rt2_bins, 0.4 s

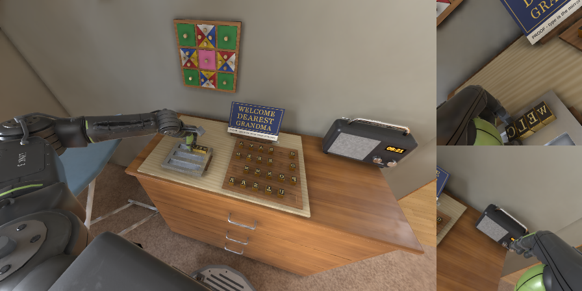R 436 -306 352, 0 0 -100, 100 0 0, 96, tips 15 -12 123, 21 106 124, 4 106 125, -13 107 122, -28 104 102. L 496 330 45, -2 -1 -100, -99 -13 2, 10, tips 15 -29 124, 15 -64 125, 6 -45 62, -10 -42 56, -22 -41 51. Base. Head 24 45. Camera 97 33 534, 65 28 -71, 40 -92 0

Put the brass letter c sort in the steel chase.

0 128 128 128 128 128 128 0 128 128 128 128 128 128 128 128 128 128 128 128 128 128 128 128 128 127 128 128 128 212 126 145 132 126 109 133 128 128 128 128 128 128 128 128 128 128 128 128 128 128
